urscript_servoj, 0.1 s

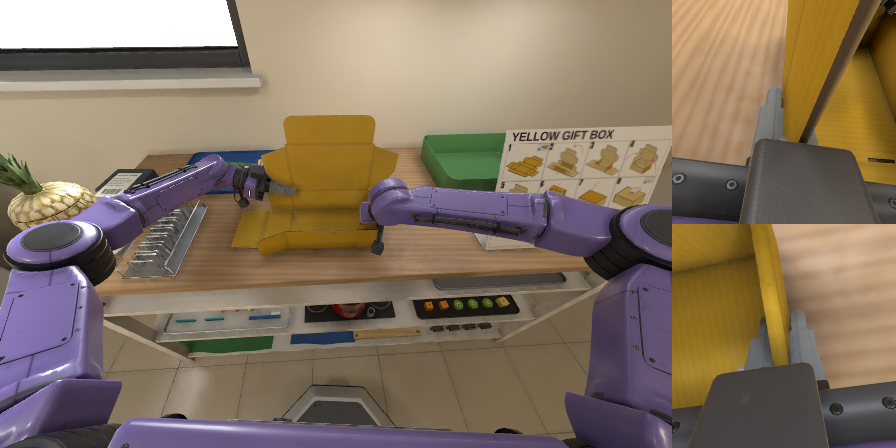R joints 106 36 73 108 -91 -80 99, 570 -87 34, 56 3 -83, 6 -100 0, 13. L joints 96 41 68 61 21 -78 -80, 639 150 82, 6 -95 -30, -100 -4 -9, 6. Torso joints 586. Base. Head 2 48. Camera 126 3 500, 67 2 -74, 3 -100 0
servoj([1.8571, 0.6244, 1.2707, 1.8931, -1.5811, -1.3973, 1.7306]) # right
rq_move(220) # right
servoj([1.6733, 0.7181, 1.1917, 1.0581, 0.3698, -1.3670, -1.3945]) # left
rq_move(238) # left
set_torso([0.586])
set_base([0.000, 0.000, 0.0000])
set_head([0.0335, 0.8363])

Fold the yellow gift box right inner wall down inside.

servoj([1.8463, 0.6167, 1.2564, 1.8978, -1.6160, -1.3887, 1.7609]) # right
rq_move(180) # right
servoj([1.6767, 0.7090, 1.1891, 1.0510, 0.3651, -1.3707, -1.3891]) # left
rq_move(255) # left
set_torso([0.584])
